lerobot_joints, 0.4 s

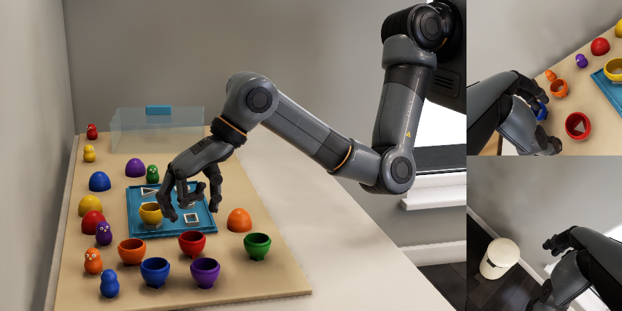R joints 4 0 -18 144 -11 -111 12, 428 -183 991, 0 0 -100, 100 0 0, 96, tips 17 -13 122, 29 106 123, 6 107 125, -18 107 121. L joints -21 18 90 110 21 -90 6, -48 734 941, 1 0 -100, -4 -100 0, 57, tips 17 -10 124, 27 -83 125, 6 -84 125, -13 -40 66. Torso joints 651. Base. Camera -968 1015 1386, 88 -34 -34, -36 -93 -1
{"right_j1.pos": 3.5, "right_j2.pos": 0.1, "right_j3.pos": -18.0, "right_j4.pos": 143.9, "right_j5.pos": -11.1, "right_j6.pos": -111.3, "right_j7.pos": 12.0, "right_grip.pos": 100, "right_thumb_x.pos": 16.9, "right_thumb_y.pos": -12.7, "right_thumb_z.pos": 121.9, "right_index_x.pos": 29.1, "right_index_y.pos": 106.0, "right_index_z.pos": 123.5, "right_middle_x.pos": 5.6, "right_middle_y.pos": 107.0, "right_middle_z.pos": 124.6, "right_ring_x.pos": -18.0, "right_ring_y.pos": 106.8, "right_ring_z.pos": 121.1, "left_j1.pos": -21.2, "left_j2.pos": 18.2, "left_j3.pos": 90.2, "left_j4.pos": 110.1, "left_j5.pos": 21.4, "left_j6.pos": -89.9, "left_j7.pos": 5.8, "left_grip.pos": 59, "left_thumb_x.pos": 16.7, "left_thumb_y.pos": -10.0, "left_thumb_z.pos": 123.8, "left_index_x.pos": 26.9, "left_index_y.pos": -83.1, "left_index_z.pos": 124.5, "left_middle_x.pos": 5.6, "left_middle_y.pos": -83.7, "left_middle_z.pos": 124.7, "left_ring_x.pos": -13.1, "left_ring_y.pos": -39.9, "left_ring_z.pos": 66.1, "t1.pos": 651.3, "forward.pos": 0.0, "left.pos": 0.0, "turn_left.pos": 0.0}

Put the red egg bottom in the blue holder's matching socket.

{"right_j1.pos": 3.5, "right_j2.pos": 0.1, "right_j3.pos": -18.0, "right_j4.pos": 143.9, "right_j5.pos": -11.1, "right_j6.pos": -111.3, "right_j7.pos": 12.0, "right_grip.pos": 100, "right_thumb_x.pos": 16.8, "right_thumb_y.pos": -12.7, "right_thumb_z.pos": 121.9, "right_index_x.pos": 29.1, "right_index_y.pos": 105.9, "right_index_z.pos": 123.5, "right_middle_x.pos": 5.6, "right_middle_y.pos": 107.0, "right_middle_z.pos": 124.6, "right_ring_x.pos": -18.0, "right_ring_y.pos": 106.8, "right_ring_z.pos": 121.1, "left_j1.pos": -21.6, "left_j2.pos": 17.3, "left_j3.pos": 90.9, "left_j4.pos": 110.3, "left_j5.pos": 20.3, "left_j6.pos": -89.6, "left_j7.pos": 6.4, "left_grip.pos": 60, "left_thumb_x.pos": 16.6, "left_thumb_y.pos": -10.2, "left_thumb_z.pos": 123.8, "left_index_x.pos": 27.3, "left_index_y.pos": -82.7, "left_index_z.pos": 124.5, "left_middle_x.pos": 5.6, "left_middle_y.pos": -84.1, "left_middle_z.pos": 124.7, "left_ring_x.pos": -13.3, "left_ring_y.pos": -40.1, "left_ring_z.pos": 65.5, "t1.pos": 651.3, "forward.pos": 0.0, "left.pos": 0.0, "turn_left.pos": 0.0}
